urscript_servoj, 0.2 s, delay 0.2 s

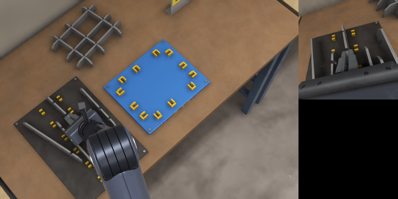R joints 10 46 103 -46 -26 -152, 618 -26 892, 77 19 -61, 24 -97 0, 6. Torso joints 504. Base. Camera 17 43 2209, 35 -22 -91, -55 -84 -1
servoj([0.1750, 0.8087, 1.7893, -0.8060, -0.4588, -2.6505])
rq_move(242)
set_torso([0.504])
set_base([0.000, 0.000, 0.0000])

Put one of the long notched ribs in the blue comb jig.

servoj([0.1755, 0.7016, 1.7939, -0.9793, -0.3965, -2.4602])
rq_move(255)
